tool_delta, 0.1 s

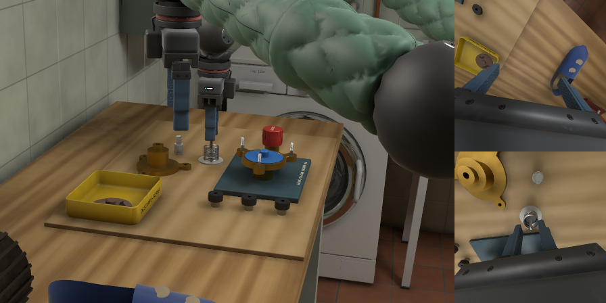R -15 480 1486, 0 100 0, 11 0 99, 30. L -60 306 1046, 0 100 0, 14 0 -99, 110. Camera 553, 1 33 94, 100 -4 0

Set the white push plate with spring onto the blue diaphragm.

R500500513500500500500 L500500500
